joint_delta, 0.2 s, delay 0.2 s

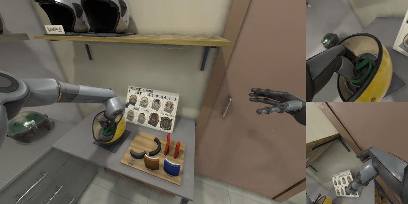R joints -8 39 47 131 89 -63 57, 477 -394 384, 46 86 -23, 89 -45 10, 96, tips 17 -13 122, 29 106 123, 6 107 125, -18 107 121. L joints 105 48 -126 76 -95 65 -68, 641 251 99, 1 0 -100, -48 -88 0, 15, tips 17 -32 123, 25 -64 124, 6 -62 124, -14 -43 56. Torso joints 582. Base. Camera 139 -2 612, 83 -2 -55, -2 -100 0

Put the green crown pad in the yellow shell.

L500492497503492502507486t501493498i500502499m500503499r500500500 B500500500
